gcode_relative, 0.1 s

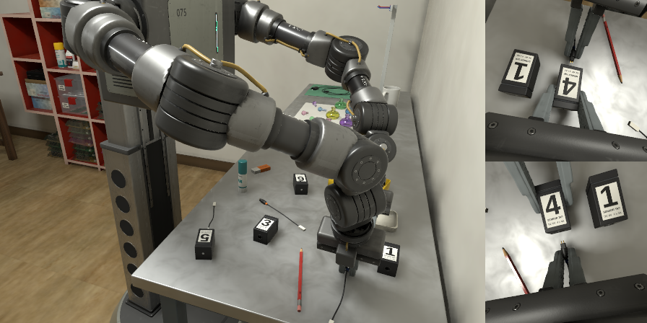R 597 -173 20, -2 34 -94, 100 7 0, 9. L 590 -85 24, 5 -64 -76, -100 -7 0, 35. Base. Camera 691 -755 512, -45 78 -43, 87 50 0

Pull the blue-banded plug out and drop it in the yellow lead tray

T1 G91 G1 X0.1 Y0.0 Z3.4 A0.0 B0.0 C0.0 S0.0
T2 G91 G1 X0.0 Y0.0 Z0.0 A0.0 B0.0 C0.0 S0.0
